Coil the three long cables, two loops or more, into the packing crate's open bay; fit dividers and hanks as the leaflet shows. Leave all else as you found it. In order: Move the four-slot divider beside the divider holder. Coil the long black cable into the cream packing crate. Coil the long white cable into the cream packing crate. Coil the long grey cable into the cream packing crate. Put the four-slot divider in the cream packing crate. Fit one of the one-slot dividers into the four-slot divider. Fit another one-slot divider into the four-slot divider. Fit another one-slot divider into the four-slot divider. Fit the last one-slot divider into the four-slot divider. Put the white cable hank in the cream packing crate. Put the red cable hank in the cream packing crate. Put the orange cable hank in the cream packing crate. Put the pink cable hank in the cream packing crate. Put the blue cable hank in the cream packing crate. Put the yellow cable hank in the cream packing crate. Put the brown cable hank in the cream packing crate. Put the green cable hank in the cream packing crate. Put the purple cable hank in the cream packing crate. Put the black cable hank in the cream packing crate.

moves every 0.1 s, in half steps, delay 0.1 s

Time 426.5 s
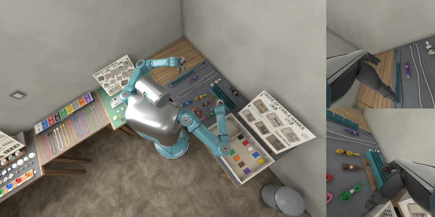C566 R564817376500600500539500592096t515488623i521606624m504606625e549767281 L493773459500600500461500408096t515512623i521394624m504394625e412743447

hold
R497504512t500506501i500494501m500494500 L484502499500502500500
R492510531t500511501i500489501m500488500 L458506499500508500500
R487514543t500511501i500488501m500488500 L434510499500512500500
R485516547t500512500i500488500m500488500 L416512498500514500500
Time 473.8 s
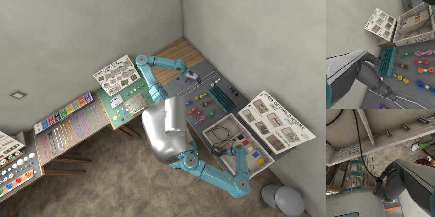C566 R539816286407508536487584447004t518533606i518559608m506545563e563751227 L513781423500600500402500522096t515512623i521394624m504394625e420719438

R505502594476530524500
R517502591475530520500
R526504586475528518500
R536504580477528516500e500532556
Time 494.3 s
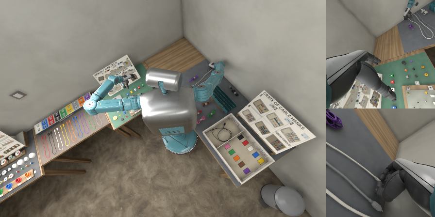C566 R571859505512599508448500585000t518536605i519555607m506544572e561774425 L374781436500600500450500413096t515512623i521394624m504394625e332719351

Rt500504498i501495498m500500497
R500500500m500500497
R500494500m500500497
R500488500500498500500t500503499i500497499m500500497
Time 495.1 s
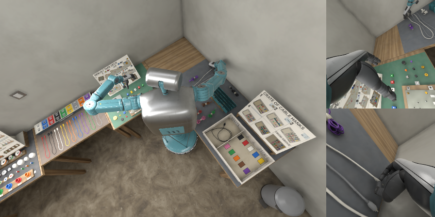C566 R570854504509599510443497582000t518535606i519554608m507544565e569771421 L373781436500600500450500413096t515512623i521394624m504394625e332719351

R442422452517462515500t500503499i501497498m500500501
R423424439517458517500t500504499m500500499
R415428434519456517500t500504498i501496497m500501498e550470442
R413432432519454517500m500500497
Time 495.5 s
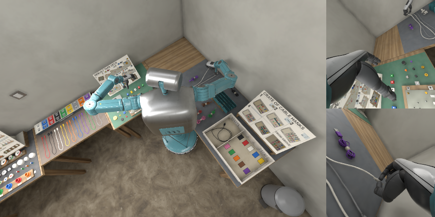C566 R558838495496597523425482563000t518536606i519554608m507544566e584764407 L374781436500600500450500413096t515512623i521394624m504394625e332719351

R413432432517454517500t500504498m500501498
R413432434517454519500
R413432434519454519500m500500499
R413432434519454519500
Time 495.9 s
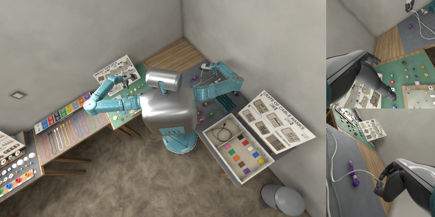C566 R539823481476592531412466533000t518536606i519554607m507545564e591759398 L374781436500600500450500413096t515512623i521394624m504394625e332719351

R413432436519454517500
R413430438519454517500
R415426440517454517500e500494506
R418420446517454517500e495496516
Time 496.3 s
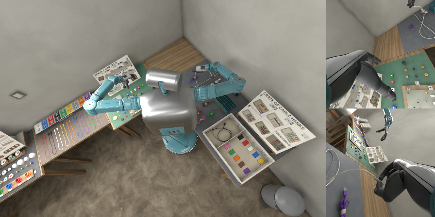C566 R522810469458584533411455501000t518536606i519554607m507545563e593758395 L374781436500600500450500413096t515512623i521394624m504394625e332719351

R420414454523458516500
R423408458529464516500
R427402463535468513500
R432398471539472511500
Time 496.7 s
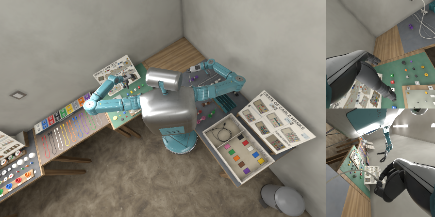C566 R502789456437572530423448463000t518536606i519554607m507545563e592757397 L374781436500600500450500413096t515512623i521394624m504394625e332719351

R436394477539472511500e487496535
R438390480539472513500
R441390484539474513500
R441390486541474511500
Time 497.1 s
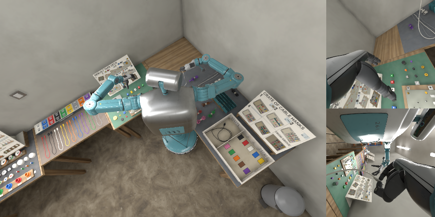C566 R490769451427559534435456438000t518536606i519554607m507545563e589757405 L374781436500600500450500413096t515512623i521394624m504394625e332719351

R445386488541474511500e457488569
R451384490539474511500e453478572
R457382493541480511500e455468565
R462380499543490511500e458458557
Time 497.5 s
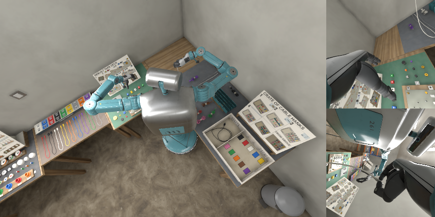C566 R476741448415540533455476414000t518536606i519554607m507545563e580755419 L373781436500600500450500413096t515512623i521394624m504394625e332719351

R468378502545496511500e463448549
R474376506547500513500e463444543
R480376507547502513500e465440537
R485376509545502513500e466436531
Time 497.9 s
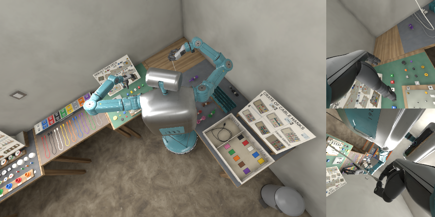C566 R469715449411521539460503408000t518536606i519554607m507545563e571744430 L373781436500600500450500413096t515512623i521394624m504394625e332719351

R489374511545502511500e464434527
R493374513547502511500e460432523
R497374512543506513500t500502499i500497498e465432515
R501374512537510513500t500503499i500496498e472430506
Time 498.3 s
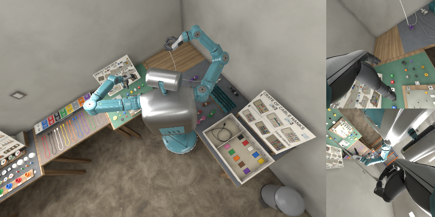C566 R466687451410500544458530414000t518536606i519554607m507545563e562730436 L373781436500600500450500413096t515512623i521394624m504394625e332719351

R505376510533514516500e478430498
R509376509529516516500t501504498e481432491
R513376511527518516500
R515374511529518516500t500505498i501495497
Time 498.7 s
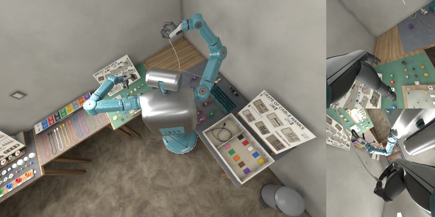C566 R467659453415479549448545428000t518536606i519554607m507545563e557714436 L374781436500600500450500413096t515512623i521394624m504394625e332719351

R519374507529518518500
R522376500529518518500e480434475
R526378494527518518500e484434469
R529378486523518518500e483436465
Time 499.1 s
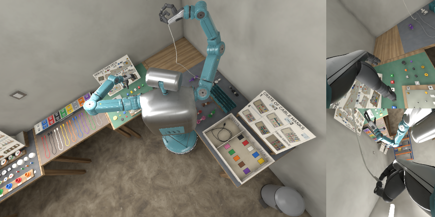C566 R470635455424461552436551443000t518536606i519554607m507545563e551700433 L373781436500600500450500413096t515512623i521394624m504394625e332719351

R534380477522516520500e483440463
R536384469520516521500
R540386465518516523500
R541388459516516523500
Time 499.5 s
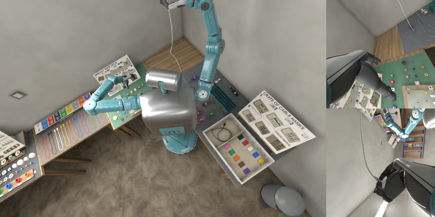C566 R479605451438441552421549463000t518536606i519554607m507545563e547686425 L374781436500600500450500413096t515512623i521394624m504394625e332719351

R539400461516516521500
R534414465513512517500
R524438476509508513500
R515458485507506510500
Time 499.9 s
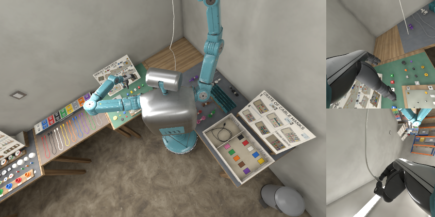C566 R487583443453428550412541476000t518536606i519554607m507545563e542675414 L374781436500600500450500413096t515512623i521394624m504394625e332719351

R508480493t500504499
R504492498t500502499i501497498
R502498500500502502500t500502500i501497499m500500502
R500500500m500500503
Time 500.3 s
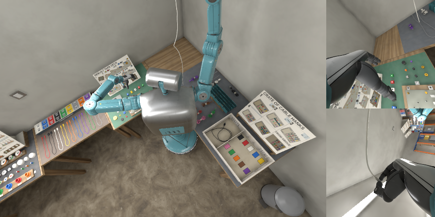C566 R490578441457424549410538479000t518536606i519554607m507545563e540672410 L373781436500600500450500413096t515512623i521394624m504394625e332719351

Rm500499504
Rt500502499
hold
B500500498
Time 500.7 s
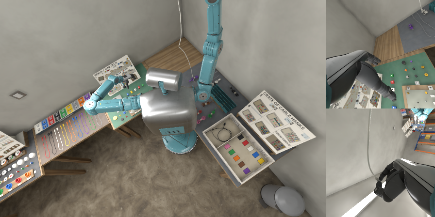C566 R490578440458424550409537480000t518535607i519554608m507544567e540672410 L374781436500600500450500413096t515512623i521394624m504394625e332719351

B498499492
B496498484
B495497476
B493496469
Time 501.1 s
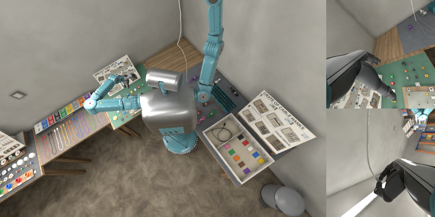C566 R492578439459424551409537482000t518535607i519554608m507544567e542672408 L376781437500600500448500415096t515512623i521394624m504394625e332719354

B491495462
R500500500 B490495455
B489495449
B487494443
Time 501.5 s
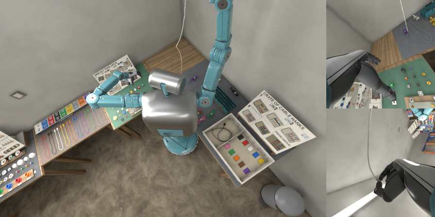C566 R502578434464424554408537491000t518535607i519554608m507544567e550672395 L386781442500600500440500420096t515512623i521394624m504394625e335719365

B486493437
B485492432
B484492428
B483492425
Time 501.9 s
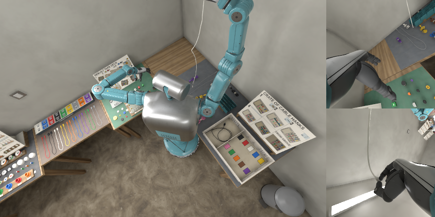C566 R521578418476424560408537510000t518535607i519554608m507544567e559672373 L410781450500600500425500434096t515512623i521394624m504394625e342719384

B482491422
B482491420
B481491419
B481491418
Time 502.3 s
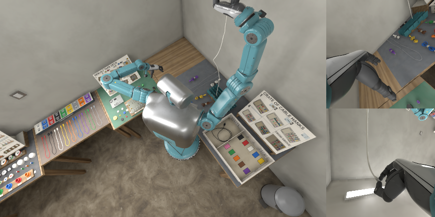C566 R538578395491424564413537532000t518535607i519554608m507544567e565672342 L438781453500600500411500454096t515512623i521394624m504394625e357719405

B481492418
B482492419
B482491421
B483491424
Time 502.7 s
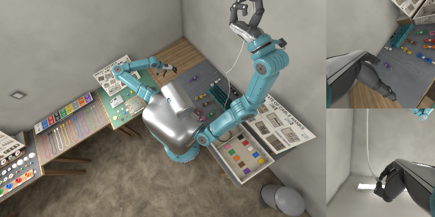C566 R550578367508424564424537553000t518535607i519554608m507544567e562672310 L467781449500600500402500478096t515512623i521394624m504394625e377719422

B484492427
B484493430
B485493435
B486493440
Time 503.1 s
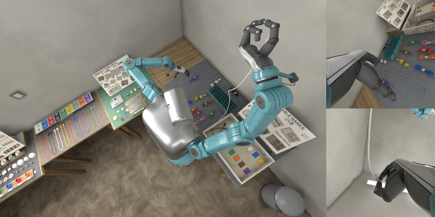C566 R554578343521424562436537567000t518535607i519554608m507544567e553672282 L490781440500600500400500498096t515512623i521394624m504394625e398719433

B488494446
B490495452
B491495458
B492496465
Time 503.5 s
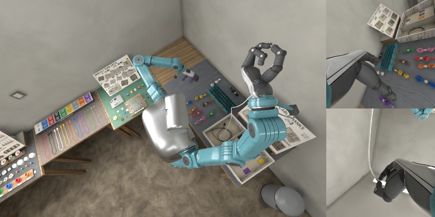C566 R554578322531424557449537578000t518535607i519554608m507544567e543672262 L508781429500600500401500516096t515512623i521394624m504394625e415719438

B494497473
B496498481
B498498489
hold
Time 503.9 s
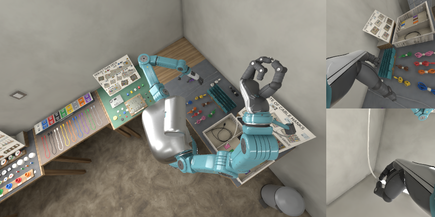C566 R552578310537424553457537582000t518535607i519554608m507544567e536672253 L517781421500600500403500526096t515512623i521394624m504394625e425719440

hold
hold
hold
hold
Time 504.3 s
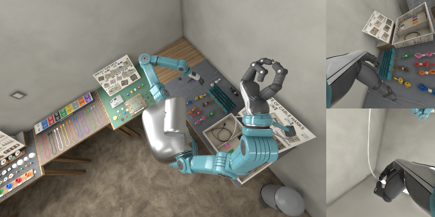C566 R552578309537424553458537583000t518535607i519554608m507544567e535672253 L518781420500600500404500527096t515512623i521394624m504394625e425719440

hold
hold
hold
hold
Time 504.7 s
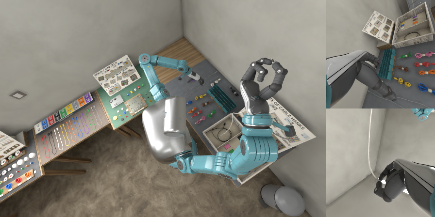C566 R552578309537424553458537583000t518535607i519554608m507544567e535672253 L518781420500600500404500527096t515512623i521394624m504394625e425719440

hold
hold
hold
hold
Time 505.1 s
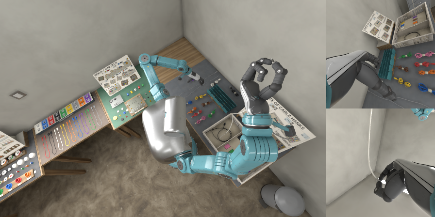C566 R552578309537424553458537583000t518535607i519554608m507544567e535672253 L518781420500600500404500527096t515512623i521394624m504394625e425719440

hold
hold
hold
hold
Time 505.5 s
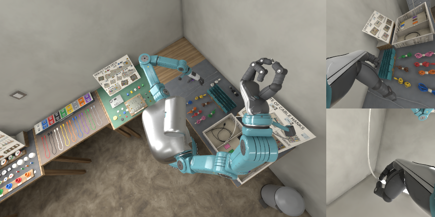C566 R552578309537424553458537583000t518535607i519554608m507544567e535672253 L518781420500600500404500527096t515512623i521394624m504394625e425719440

hold
hold
hold
hold
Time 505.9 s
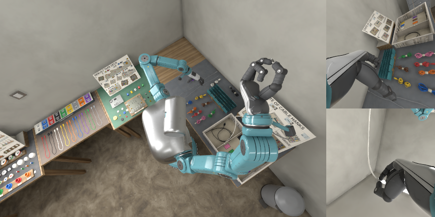C566 R552578309537424553458537583000t518535607i519554608m507544567e535672253 L518781420500600500404500527096t515512623i521394624m504394625e425719440

hold
hold
hold
hold
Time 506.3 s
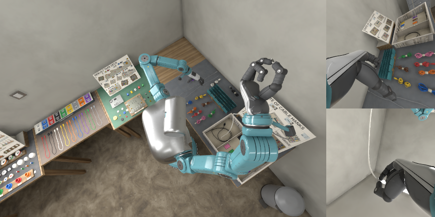C566 R552578309537424553458537583000t518535607i519554608m507544567e535672253 L518781420500600500404500527096t515512623i521394624m504394625e425719440

hold
hold
hold
hold
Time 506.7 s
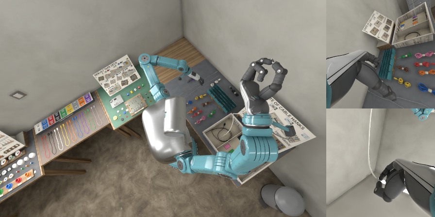C566 R552578309537424553458537583000t518535607i519554608m507544567e535672253 L518781420500600500404500527096t515512623i521394624m504394625e425719440

hold
hold
hold
hold
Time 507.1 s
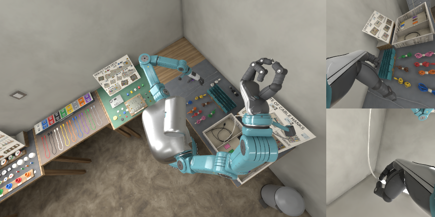C566 R552578309537424553458537583000t518535607i519554608m507544567e535672253 L518781420500600500404500527096t515512623i521394624m504394625e425719440

hold
hold
hold
hold
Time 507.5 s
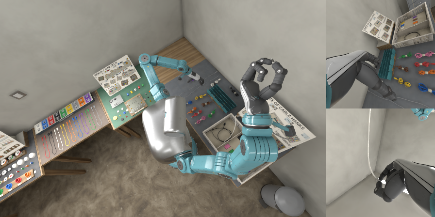C566 R552578309537424553458537583000t518535607i519554608m507544567e535672253 L518781420500600500404500527096t515512623i521394624m504394625e425719440

hold
hold
hold
hold
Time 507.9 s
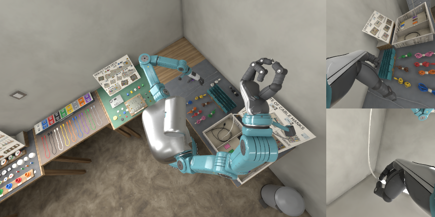C566 R552578309537424553458537583000t518535607i519554608m507544567e535672253 L518781420500600500404500527096t515512623i521394624m504394625e425719440

hold
R500520504490502495500
R499540508477506492500
R499550510473506490500
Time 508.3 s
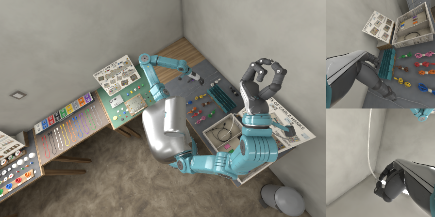C566 R552579310537425555459540582000t518535607i519554608m507544567e536673252 L518781420500600500404500527096t515512623i521394624m504394625e425719440

R491550515471506488500i500497498
R464544527473506490500t500503499
R437538543475506492500i500496497m500501499
R430538559477506494500t501504498m500501498
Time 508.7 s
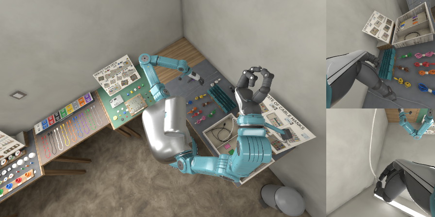C566 R549590313534434567467558574000t518535607i519554608m507544567e537674250 L518781420500600500404500527096t515512623i521394624m504394625e425719440

R441538571479506493500m500501498
R460540577481506493500t500504498m500500498e489490521
R476544578483506493500e494494523
R489544575483504493500
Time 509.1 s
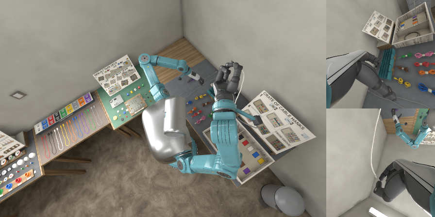C566 R536598328534443575473570566000t519535607i519554607m507545565e535672254 L518781420500600500404500527096t515512623i521394624m504394625e425719440

R501546574484504495500
R513546569486504495500
R521548563488504495500
R528550554488502495500
